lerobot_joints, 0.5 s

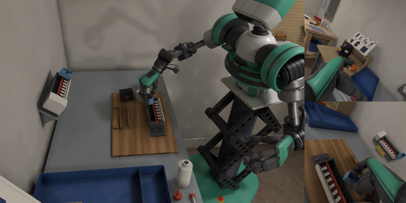R joints 39 41 -40 117 36 -80 32, 494 -131 130, 1 -1 -100, 96 29 1, 20, tips 15 29 124, 23 64 125, 6 64 125, -10 43 56, -22 42 51. L joints -12 14 60 133 71 -63 43, 377 454 295, 76 -57 -32, -62 -77 -11, 96, tips 15 12 123, 21 -106 124, 4 -106 125, -13 -107 122, -28 -104 102. Torso joints 297. Base. Camera 878 880 866, -30 -76 -58, -94 34 5
{"right_j1.pos": 39.0, "right_j2.pos": 41.4, "right_j3.pos": -39.7, "right_j4.pos": 116.9, "right_j5.pos": 36.0, "right_j6.pos": -80.0, "right_j7.pos": 32.2, "right_grip.pos": 21, "right_thumb_x.pos": 15.2, "right_thumb_y.pos": 28.8, "right_thumb_z.pos": 123.7, "right_index_x.pos": 23.2, "right_index_y.pos": 64.0, "right_index_z.pos": 125.1, "right_middle_x.pos": 6.1, "right_middle_y.pos": 63.9, "right_middle_z.pos": 124.7, "right_ring_x.pos": -10.0, "right_ring_y.pos": 43.0, "right_ring_z.pos": 55.7, "right_little_x.pos": -21.8, "right_little_y.pos": 42.1, "right_little_z.pos": 50.9, "left_j1.pos": -12.1, "left_j2.pos": 13.6, "left_j3.pos": 60.3, "left_j4.pos": 133.0, "left_j5.pos": 71.1, "left_j6.pos": -63.4, "left_j7.pos": 43.2, "left_grip.pos": 100, "left_thumb_x.pos": 15.0, "left_thumb_y.pos": 12.0, "left_thumb_z.pos": 123.1, "left_index_x.pos": 21.1, "left_index_y.pos": -105.6, "left_index_z.pos": 124.2, "left_middle_x.pos": 4.0, "left_middle_y.pos": -106.2, "left_middle_z.pos": 125.3, "left_ring_x.pos": -12.6, "left_ring_y.pos": -106.9, "left_ring_z.pos": 121.5, "left_little_x.pos": -28.1, "left_little_y.pos": -104.4, "left_little_z.pos": 102.2, "t1.pos": 297.4, "forward.pos": 0.0, "left.pos": 0.0, "turn_left.pos": 0.0}

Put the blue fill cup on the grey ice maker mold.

{"right_j1.pos": 36.0, "right_j2.pos": 54.3, "right_j3.pos": -33.8, "right_j4.pos": 114.4, "right_j5.pos": 68.7, "right_j6.pos": -67.9, "right_j7.pos": -9.4, "right_grip.pos": 6, "right_thumb_x.pos": 17.4, "right_thumb_y.pos": 54.6, "right_thumb_z.pos": 114.7, "right_index_x.pos": 21.6, "right_index_y.pos": 51.0, "right_index_z.pos": 120.3, "right_middle_x.pos": 6.1, "right_middle_y.pos": 52.6, "right_middle_z.pos": 119.6, "right_ring_x.pos": -10.1, "right_ring_y.pos": 43.6, "right_ring_z.pos": 55.3, "right_little_x.pos": -21.2, "right_little_y.pos": 41.3, "right_little_z.pos": 51.7, "left_j1.pos": -12.1, "left_j2.pos": 13.6, "left_j3.pos": 60.3, "left_j4.pos": 133.0, "left_j5.pos": 71.0, "left_j6.pos": -63.4, "left_j7.pos": 43.3, "left_grip.pos": 100, "left_thumb_x.pos": 15.0, "left_thumb_y.pos": 12.0, "left_thumb_z.pos": 123.1, "left_index_x.pos": 21.1, "left_index_y.pos": -105.6, "left_index_z.pos": 124.2, "left_middle_x.pos": 4.0, "left_middle_y.pos": -106.2, "left_middle_z.pos": 125.3, "left_ring_x.pos": -12.6, "left_ring_y.pos": -106.9, "left_ring_z.pos": 121.5, "left_little_x.pos": -28.1, "left_little_y.pos": -104.4, "left_little_z.pos": 102.2, "t1.pos": 297.0, "forward.pos": 0.0, "left.pos": 0.2, "turn_left.pos": 0.0}
